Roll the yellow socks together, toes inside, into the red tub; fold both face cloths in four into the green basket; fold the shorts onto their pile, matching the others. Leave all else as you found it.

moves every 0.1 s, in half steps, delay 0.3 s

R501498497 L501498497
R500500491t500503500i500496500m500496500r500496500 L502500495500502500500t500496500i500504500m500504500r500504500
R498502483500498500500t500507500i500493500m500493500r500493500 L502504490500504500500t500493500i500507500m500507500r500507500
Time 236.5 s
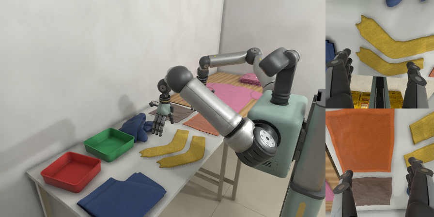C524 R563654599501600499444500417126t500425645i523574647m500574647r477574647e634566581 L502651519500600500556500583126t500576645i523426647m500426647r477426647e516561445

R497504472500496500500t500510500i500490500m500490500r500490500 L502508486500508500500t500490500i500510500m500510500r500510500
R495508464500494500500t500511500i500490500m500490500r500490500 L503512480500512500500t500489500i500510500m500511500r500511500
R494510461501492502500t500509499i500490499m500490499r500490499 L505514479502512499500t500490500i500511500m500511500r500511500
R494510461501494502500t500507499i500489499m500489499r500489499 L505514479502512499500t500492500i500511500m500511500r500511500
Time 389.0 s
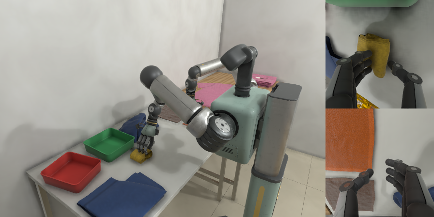C524 R544669586500600500451500413029t500476645i523522646m500522646r477522646e611576608 L476684511479591465547541578037t500528645i523473647m500473646r477474647e489569479

L502492499502500499500
L503484501505500497500
L504476503507500496500
L504472504508500494500
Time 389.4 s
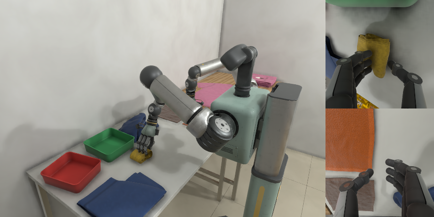C524 R544669587500600500451500413029t500476645i523522646m500522646r477522646e611576608 L476684511479591465547541578037t500528645i523473647m500473646r477474647e488569479

L506472504508500494500
L505474502507500496500
L503480501505500497500
L503486501
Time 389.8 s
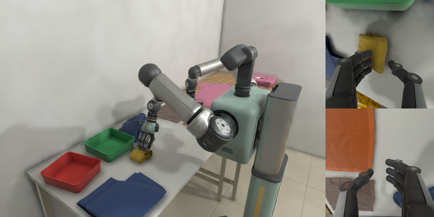C524 R544669586500600500451500413029t500476645i523522646m500522646r477522646e611576608 L476679512482594470549535580037t500528645i523474647m500474646r477474647e487565474

L502492499502500499500
Le504496503
hold
hold
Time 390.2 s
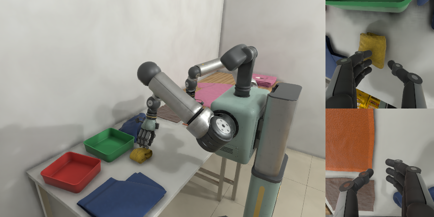C524 R544669586500600500451500413029t500476645i523522646m500522646r477522646e611576608 L477675513484595473550531581037t500528645i523474647m500474646r477474647e487563471

hold
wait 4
L500496496502500499500t500502500i500498500m500498500r500498500
L496492493505500497500t500505500i500494500m500494500r500494500
L495490489507500496500t500509500i500491500m500491500r500491500
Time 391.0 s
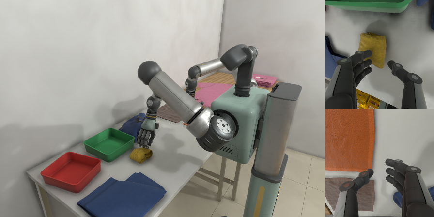C524 R544669586500600500451500413029t500476645i523522646m500522646r477522646e611576608 L477675513484595473550531581037t500528645i523474647m500474646r477474647e487562471

L495490485507500496500t500511500i500489500m500489500r500489500
L495488485508502494500t500513500i500488500m500488500r500488500
L493488486508502494500t500513500i500488500m500488500r500488500e477504460
L493488486509500495500t500513500i500488500m500488500r500488500e474512462
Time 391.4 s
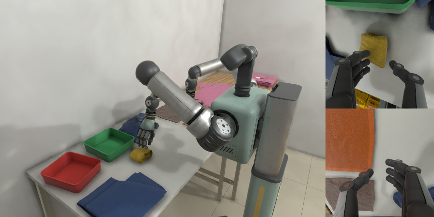C524 R544669586500600500451500413029t500476645i523522646m500522646r477522646e611576608 L476673511486596477550527582051t500535645i523466647m500466646r477466647e485560465

L493490486509500495500t500513500i500488500m500488500r500488500e476512461
L493490486509502495500t500512500i500489500m500488500r500488500
L495492485506502495500m500492500r500492500
L493492486506500495500
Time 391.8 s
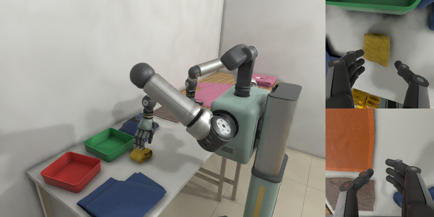C524 R544669586500600500451500413029t500476645i523522646m500522646r477522646e611576608 L474671509490598484552519583079t500549645i523452647m500452647r477452647e480561455

L493494486509500495500
L493494486509500495500
L493496486508500494500e482518464
L493498486508500494500e478524462
